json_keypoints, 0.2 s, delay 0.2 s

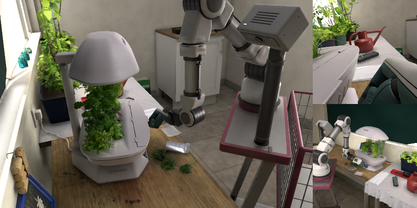R 685 174 66, 68 23 -70, 48 -86 19, 0, tips 21 45 80, 17 48 124, 6 43 74, -10 40 66. Camera 273 991 588, 37 -83 -42, -92 -40 -3
{"arm": {"points": [603.0, 147.1, 149.2, 680.1, 183.0, 63.9, 689.6, 165.8, 67.6], "thumb": [21.1, 44.6, 80.0], "index": [17.3, 48.1, 124.3], "middle": [6.1, 43.5, 74.3], "ring": [-10.0, 40.1, 66.3]}}

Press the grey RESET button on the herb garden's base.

{"arm": {"points": [620.0, 157.1, 131.1, 696.6, 193.7, 45.8, 706.3, 176.6, 49.5], "thumb": [21.8, 44.3, 80.1], "index": [17.3, 48.2, 124.3], "middle": [6.5, 43.3, 75.1], "ring": [-10.0, 40.1, 66.2]}}
